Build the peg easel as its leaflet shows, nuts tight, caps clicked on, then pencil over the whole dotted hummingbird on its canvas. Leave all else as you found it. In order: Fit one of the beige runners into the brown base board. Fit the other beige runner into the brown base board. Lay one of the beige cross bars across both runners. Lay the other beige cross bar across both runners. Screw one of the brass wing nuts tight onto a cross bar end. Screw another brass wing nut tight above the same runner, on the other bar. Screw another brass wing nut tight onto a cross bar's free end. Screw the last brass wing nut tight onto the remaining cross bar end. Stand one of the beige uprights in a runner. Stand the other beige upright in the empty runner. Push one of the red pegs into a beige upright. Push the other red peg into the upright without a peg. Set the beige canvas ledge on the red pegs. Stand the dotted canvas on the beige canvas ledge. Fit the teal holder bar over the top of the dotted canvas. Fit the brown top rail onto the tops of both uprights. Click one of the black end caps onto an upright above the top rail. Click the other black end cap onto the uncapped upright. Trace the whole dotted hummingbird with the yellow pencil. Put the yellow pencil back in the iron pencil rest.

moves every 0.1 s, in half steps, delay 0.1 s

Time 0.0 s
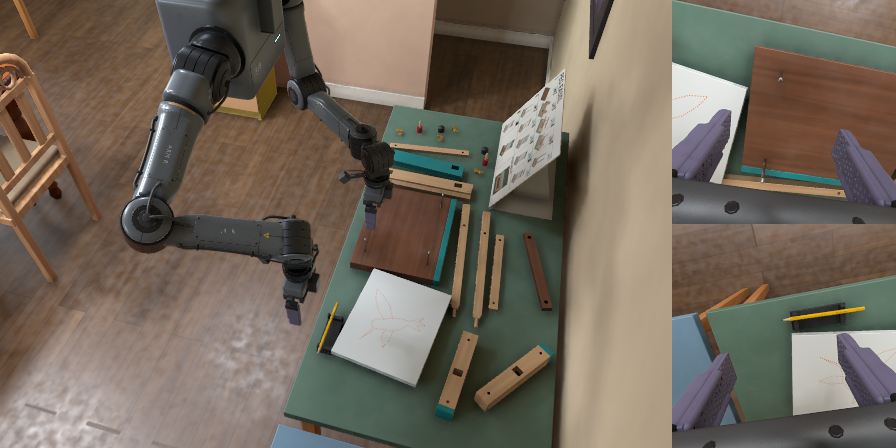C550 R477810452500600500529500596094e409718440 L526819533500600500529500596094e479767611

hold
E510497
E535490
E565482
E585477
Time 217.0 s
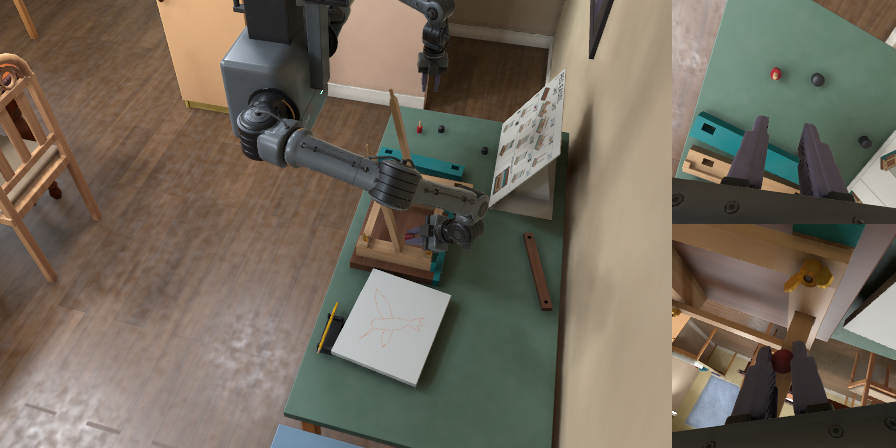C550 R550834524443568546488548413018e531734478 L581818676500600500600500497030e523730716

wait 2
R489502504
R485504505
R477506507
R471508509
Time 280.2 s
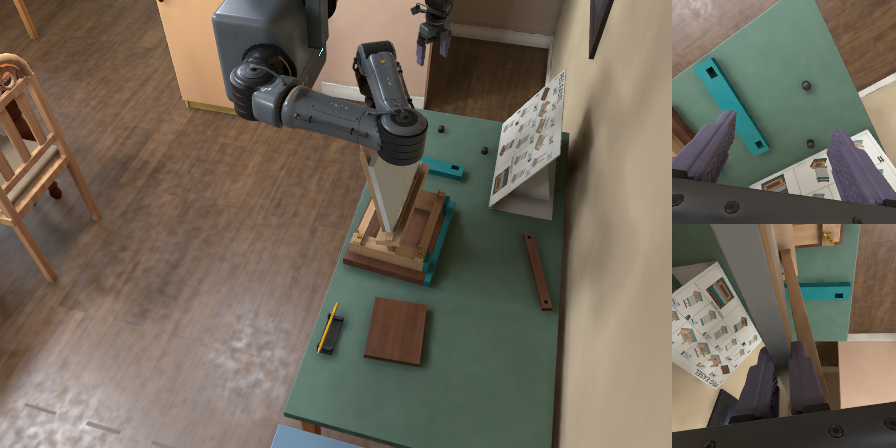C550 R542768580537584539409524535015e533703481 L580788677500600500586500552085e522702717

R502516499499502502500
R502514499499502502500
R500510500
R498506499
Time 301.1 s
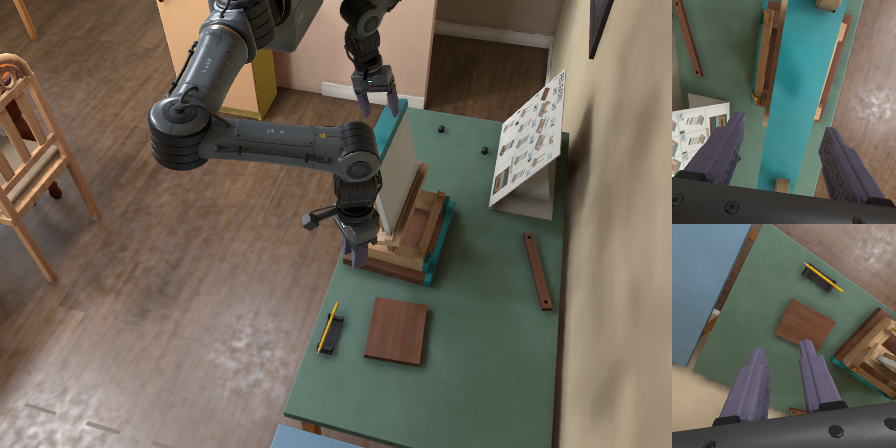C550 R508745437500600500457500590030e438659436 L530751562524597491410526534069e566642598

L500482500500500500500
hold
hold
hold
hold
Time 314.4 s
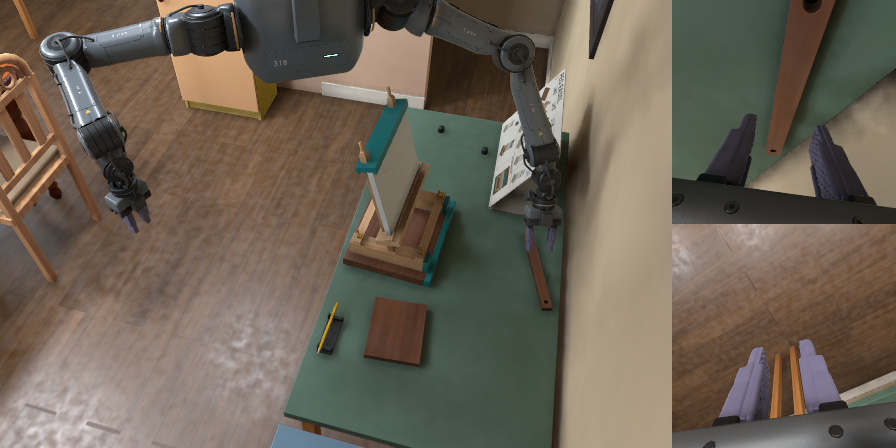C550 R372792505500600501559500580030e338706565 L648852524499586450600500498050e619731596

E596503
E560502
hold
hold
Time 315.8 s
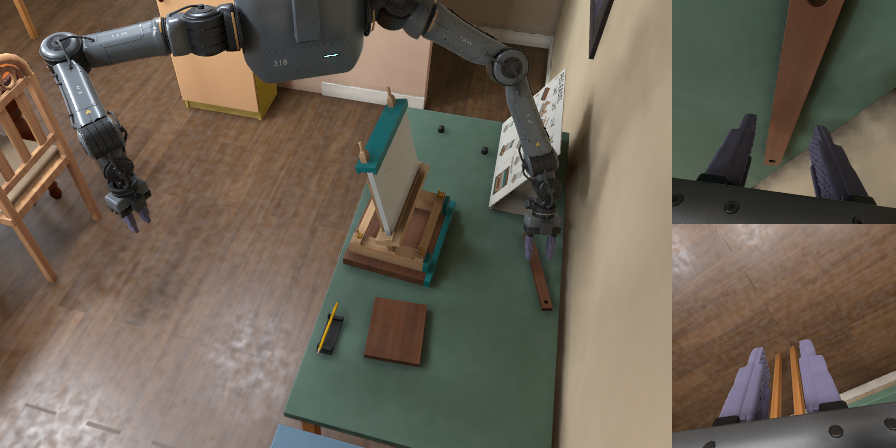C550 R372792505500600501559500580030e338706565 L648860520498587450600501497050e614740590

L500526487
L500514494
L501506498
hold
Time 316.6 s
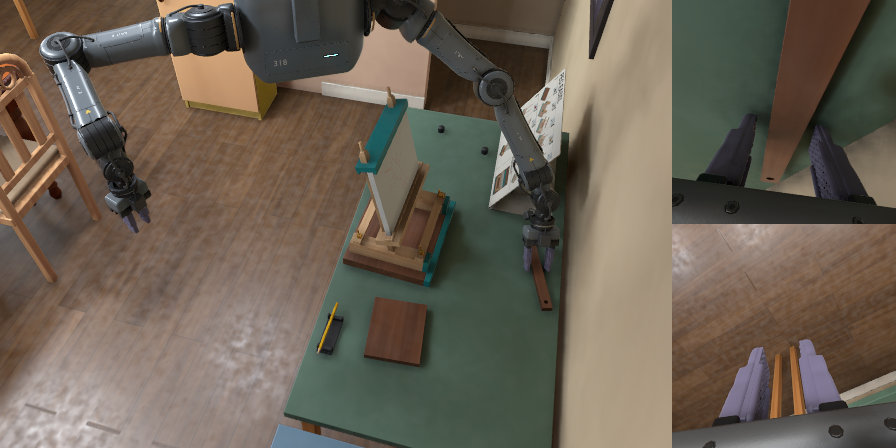C550 R372792505500600501559500580030e338706565 L648866516498587451600500498050e607749584

L500500500500500500460
L500500500500500500468
hold
hold
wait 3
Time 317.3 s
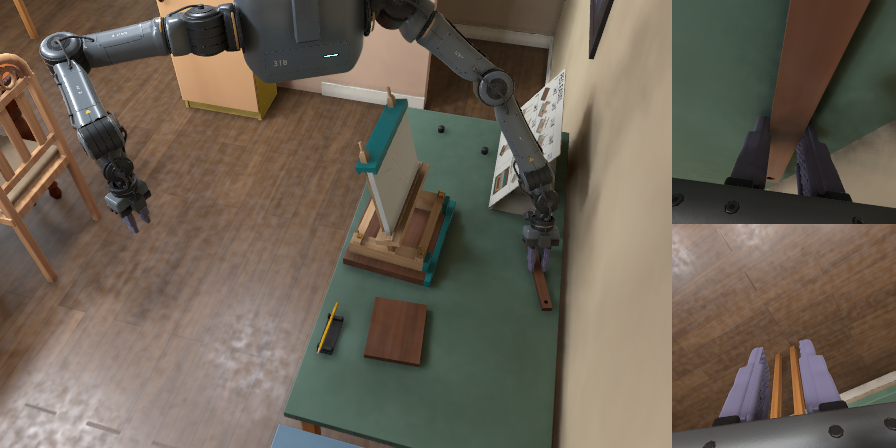C550 R372792505500600501559500580030e338706565 L647866516498587450600500498027e607749584

L500488500
L500472500
L502448499503504495500
L498428499504512493500
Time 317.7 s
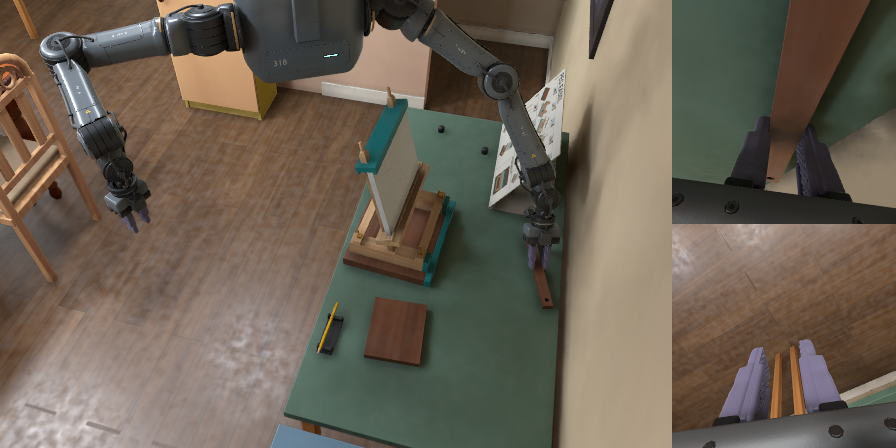C550 R372792505500600501559500580030e338706565 L647862516499587451600500497027e610745586

L493410498509522487500
L488400501513532481500e541400525
R500500500 L482396501515538479500e533406526
L478396504515540479500e524420532
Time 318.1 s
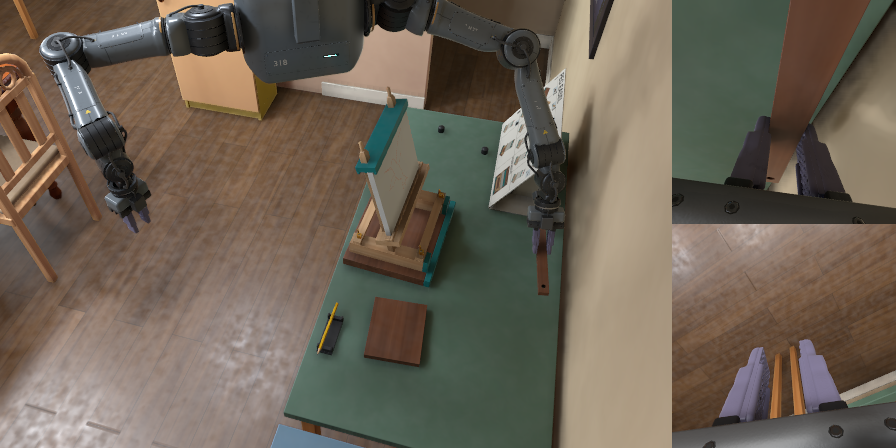C550 R372792505500600501559500580030e338706566 L645842516501590457597489478027e620725591

L473398506515540479500e518434532
L469398507517540480500
L463400509517542480500
L459400510518544482500
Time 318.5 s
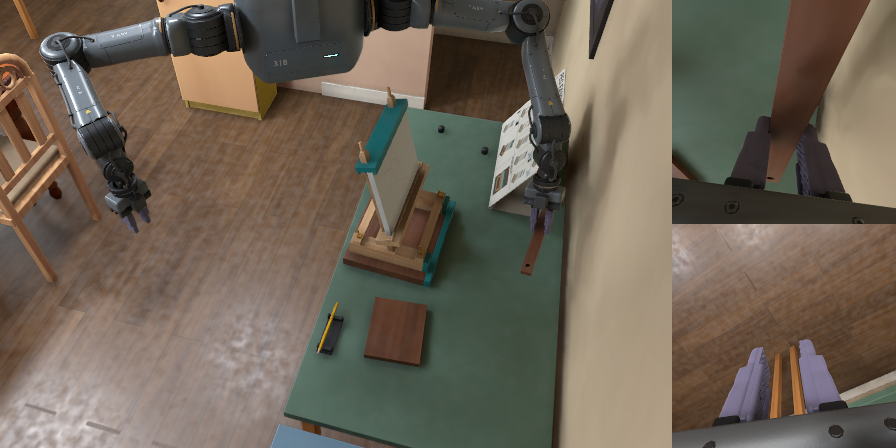C550 R372792505500600501559500580030e338706566 L639819518504594467583479449027e624710599

L456404513518544482500
L452404514518544482500
L447408518520544484500
L442410517521546486500
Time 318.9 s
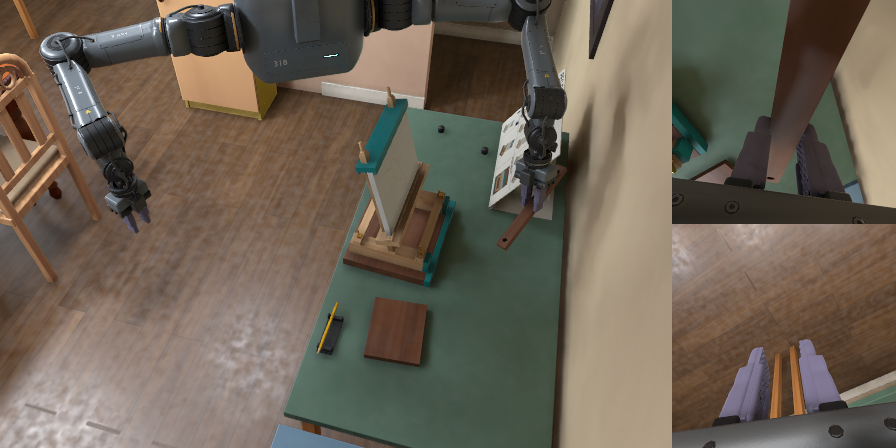C550 R372792505500600501559500580030e338706566 L629798521508597478558477422027e625704605

L441414518521548487500
L437418521521546487500
L440426522520542490500
L443438519517538493500e493458475
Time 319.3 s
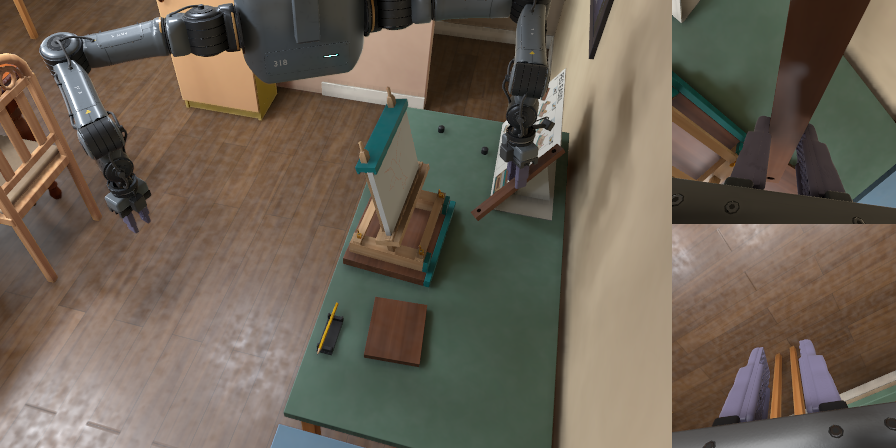C550 R372792505500600501559500580030e338706566 L615780526512599489526486404027e625698603

L441440518517540495500e484428467
L433434522521544494500e474402460
L427430528523548493500e465396460
L422432532523550493500e457400461
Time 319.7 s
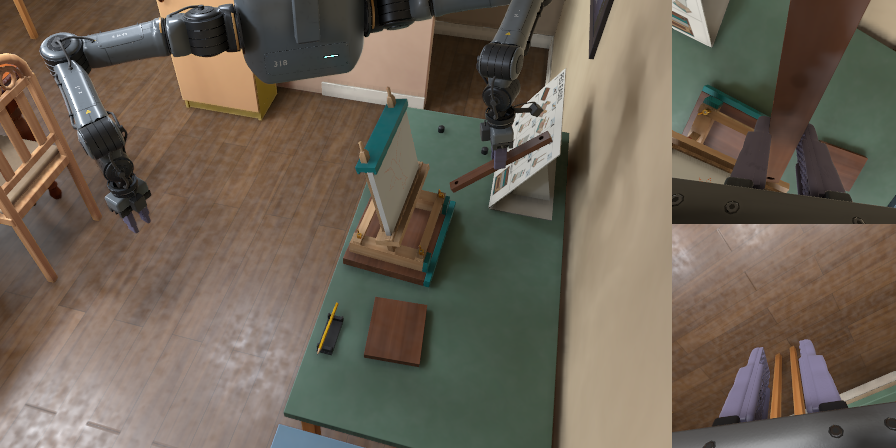C550 R372792505500600501559500580030e338706566 L602766530515599498494499400027e622684597

L418436535525550495500e453408460
L417442535526550496500e446414460
L412446534527552498500e432408462
L410450535527554498500e421406465
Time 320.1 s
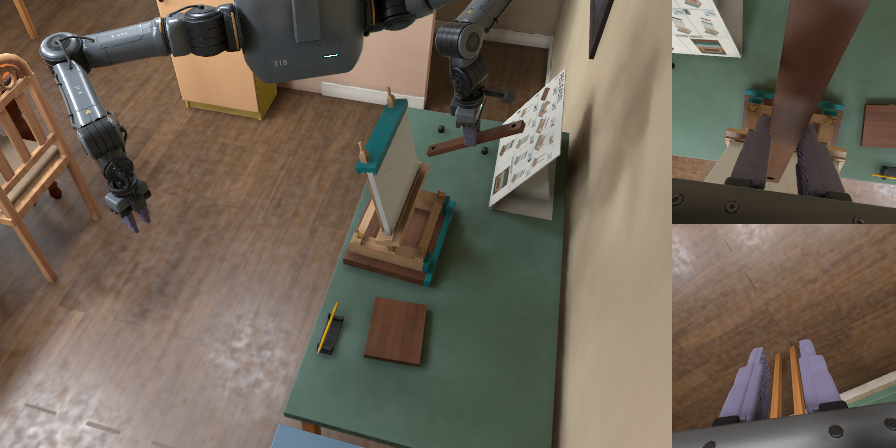C550 R372792505500600501559500580030e338706566 L584753538521597509457517411027e612664589

L412454534527552500500e425424466
L412460534528552502500e433444465
L412466534528552504500e428448467
L412474534531552505500e415444473
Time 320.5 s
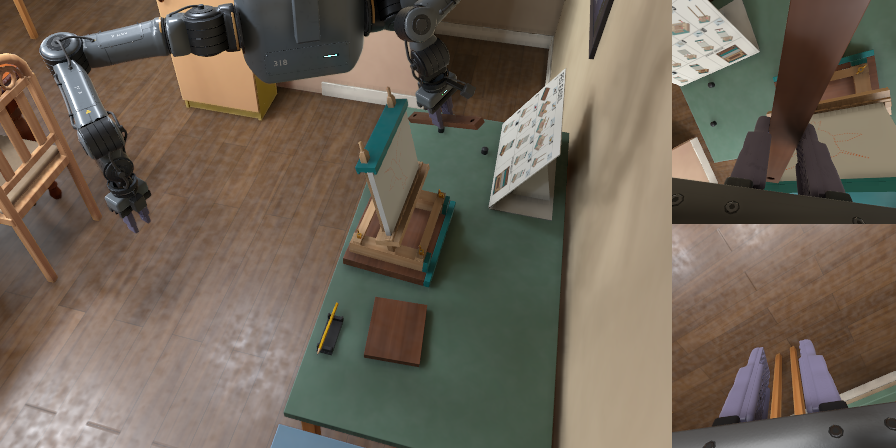C550 R372792505500600501559500580030e338706565 L565743546527595518427532440027e596648582

L415480536531550505500e417456472
L418486535531550507500e430472467
L422492533532550509500e437484462
L424500533533550511500e438490460
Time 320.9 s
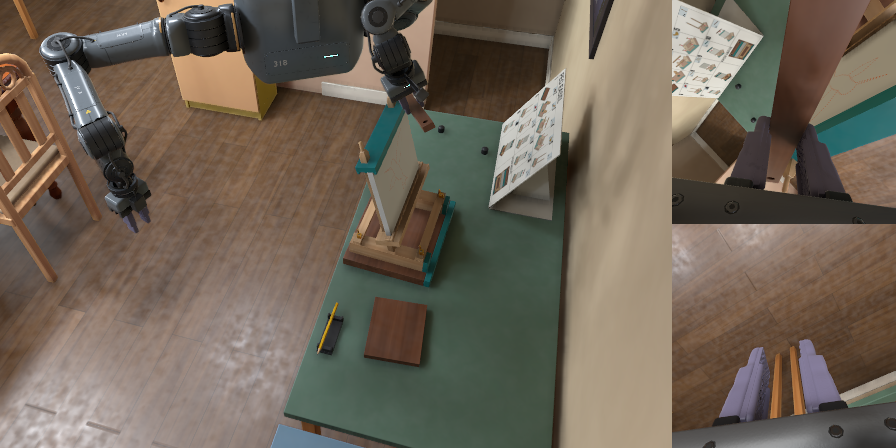C550 R372792505500600501559500580030e338706566 L548740554532590528410538481027e579638575

L428508532533550511500
L432516531533548513500
L436524529531542512500
L440534528521528508500e458532442
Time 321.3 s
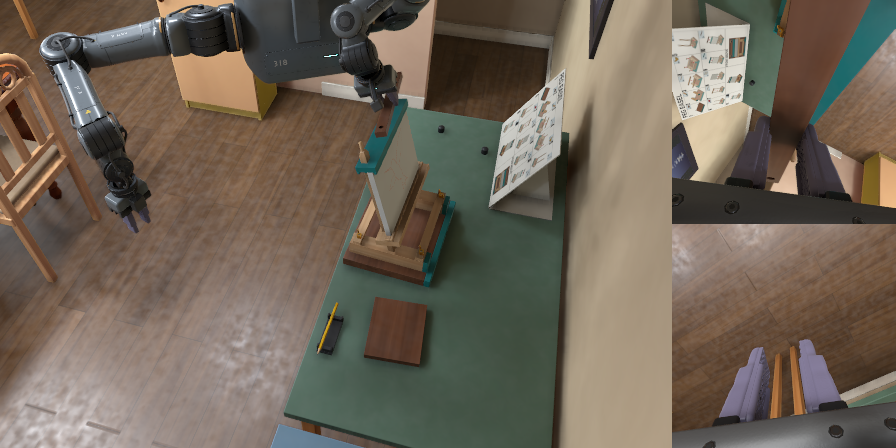C550 R372792505500600501559500580030e338706565 L533742560537586536408530523027e566637566

L452534522510514505500
L477518513
L495504504
hold
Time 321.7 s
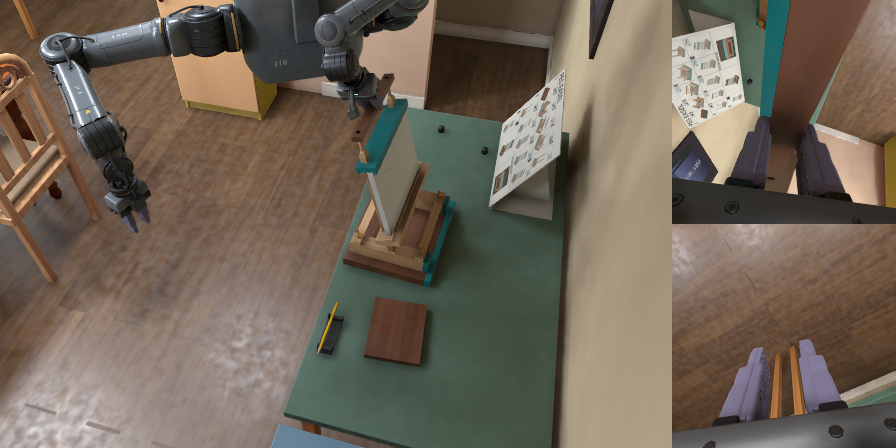C550 R372792505500600501559500580030e338706566 L525747564538584538410526534027e559643557

hold
L498504499502500499500
L499508498
L500512500
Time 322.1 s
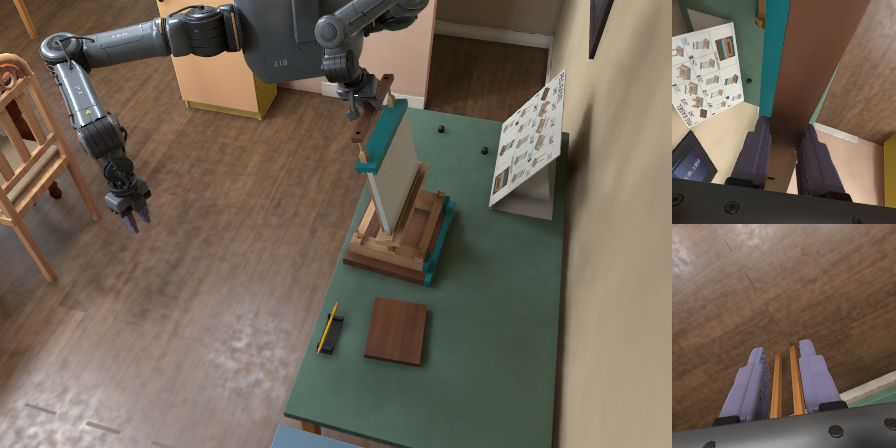C550 R372792505500600501559500580030e338706566 L525748564538584539410526534027e559643556

L500514500
L501516498
L503516497
L504514499
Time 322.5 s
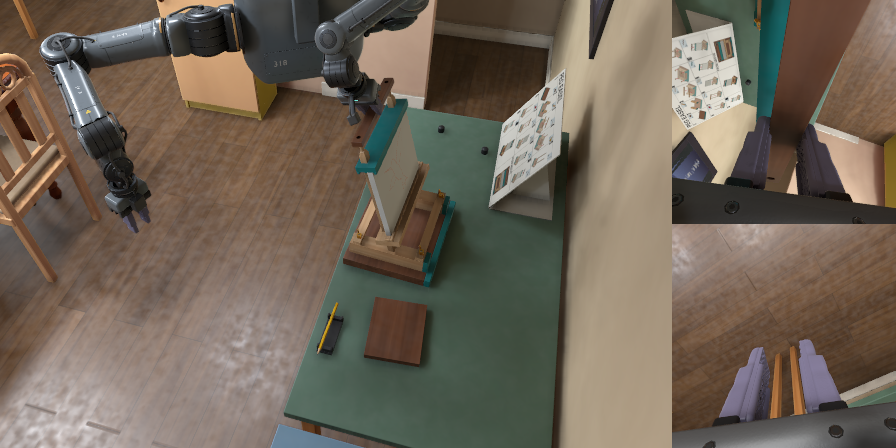C550 R372792505500600501559500580030e338706566 L525751564538584539410526534027e558645554

L504512499
L502508499
L500504500
L500502500
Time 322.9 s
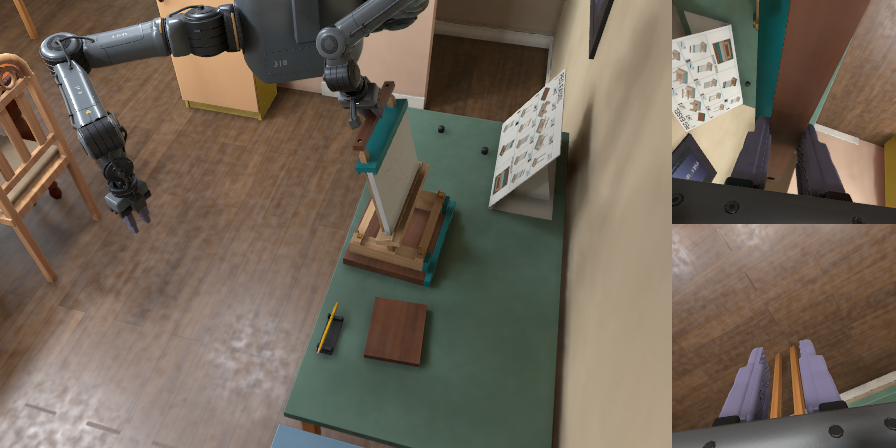C550 R372792505500600501559500580030e338706566 L526754564538584539410526534027e558647553

hold
hold
L500502500
L502504499
L502508499
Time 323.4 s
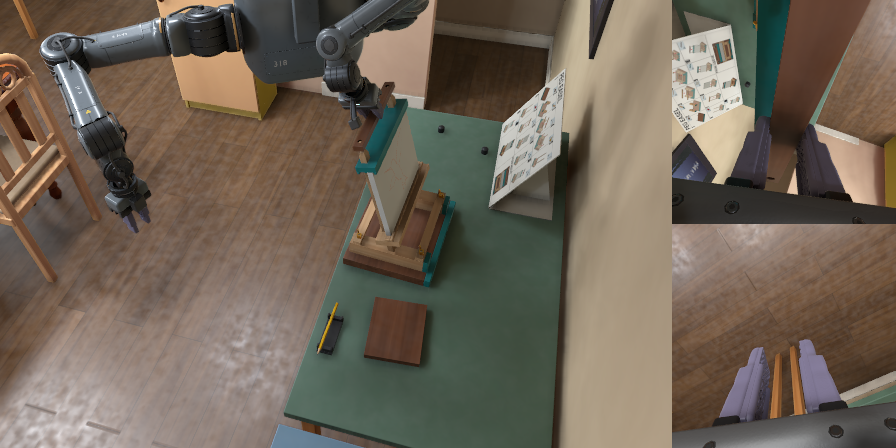C550 R372792505500600501559500580030e338706566 L526754564538584539410526534027e558647552

L504510499
L504512499499500498500
L504512499
L501510498
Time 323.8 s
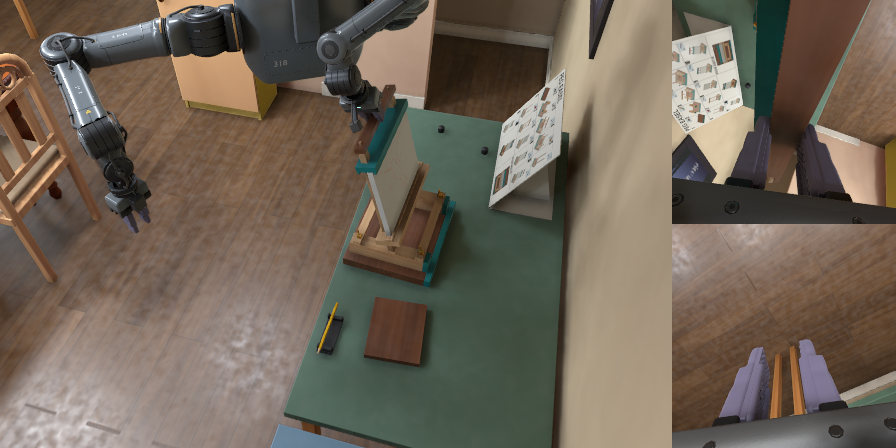C550 R372792505500600501559500580030e338706566 L527756564539584539410526534027e557648551

L502506499
hold
hold
L500502500502500499515
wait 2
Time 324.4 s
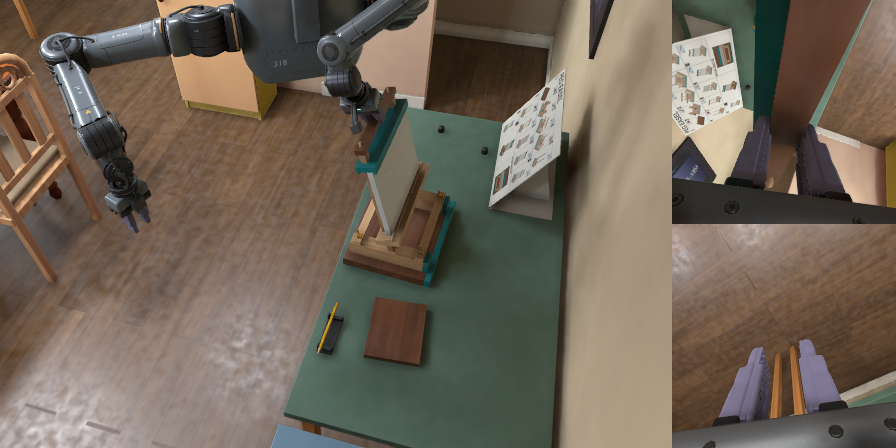C550 R372792505500600501559500580030e338706566 L527757563539584538410526534027e557649550

hold
L500498500
L494488495
L489474491
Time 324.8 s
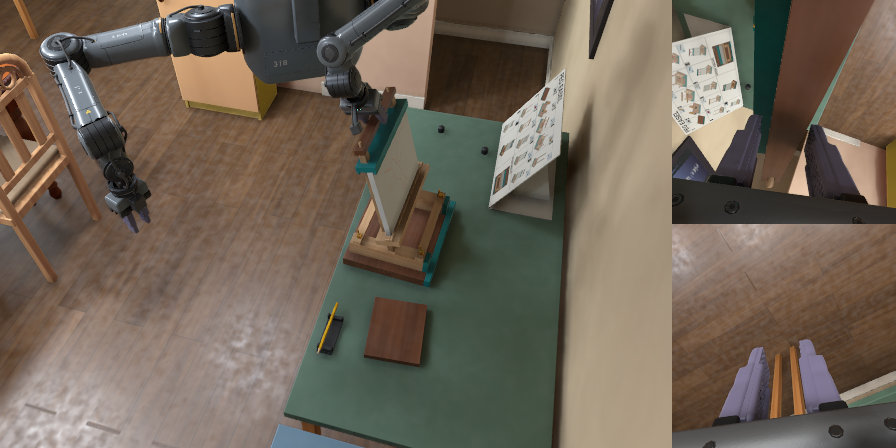C550 R372792505500600501559500580030e338706566 L527758563539584539410526534042e557649550

L485454486
L485434484e495458539
L490420488e499450552
L497416497e502450558
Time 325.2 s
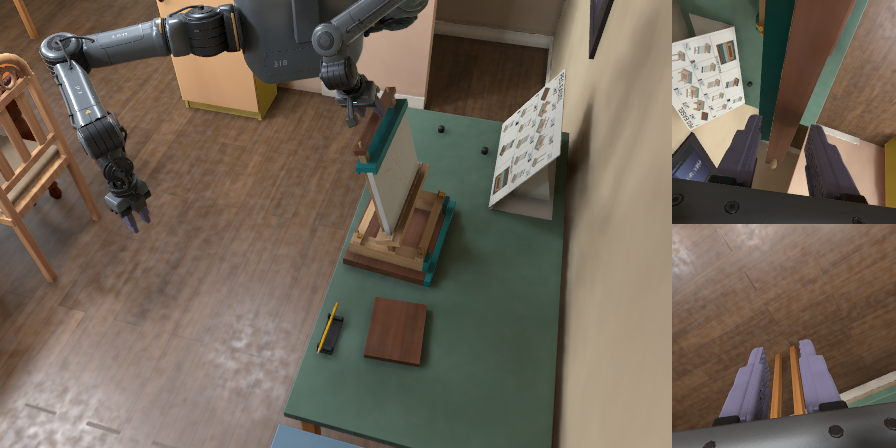C550 R372792505500600500559500580030e338706566 L524748560539584539410526534042e556643555

L500434500500500500500e502462548
L500458500
L500480500
hold
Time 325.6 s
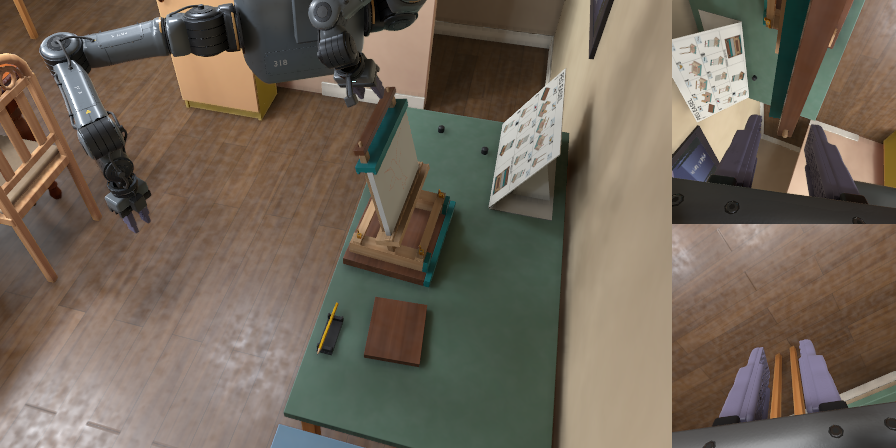C550 R372792505500600501559500580030e338706566 L523734560539584538410526534042e556635566

hold
B500500501
B500499508
B499498520
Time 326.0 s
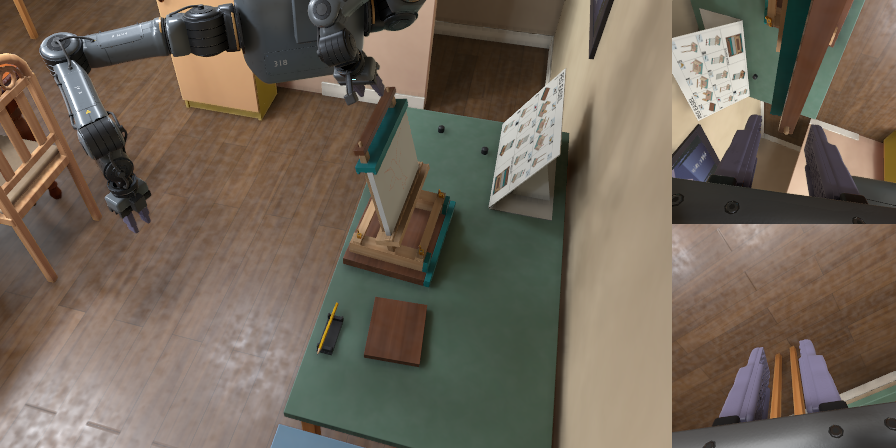C550 R372792504500600501559500581030e338706565 L524733560539584539410526534042e556635566

B498496534
B497495547
B497493558
B497492566
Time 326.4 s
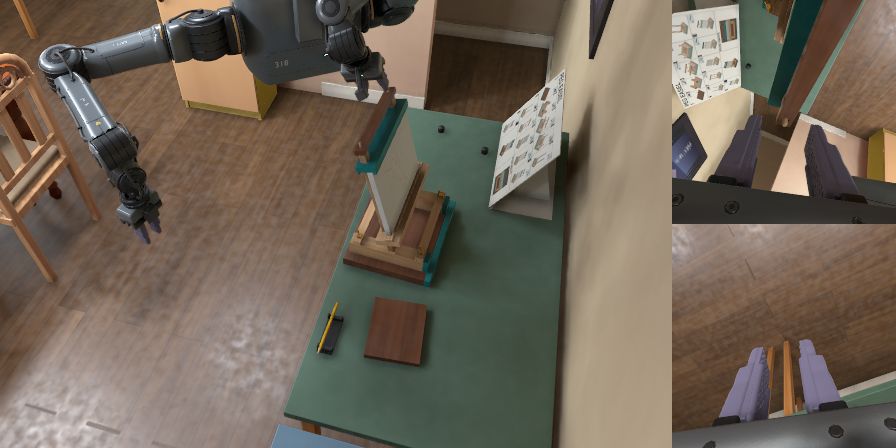C550 R383792493500600501549500587030e341706553 L527733566534584543406526523042e558635574

B496492571
B496492572
B496492571
B497493568
